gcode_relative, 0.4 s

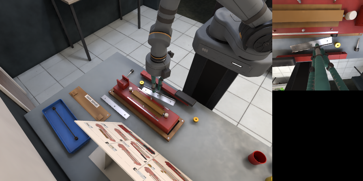R 317 -139 33, -1 1 -100, 66 -75 -2, 19. Base. Camera 724 129 665, -42 -42 -80, -68 74 -3

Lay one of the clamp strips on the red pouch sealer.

G91 G1 X-0.7 Y0.7 Z-12.9
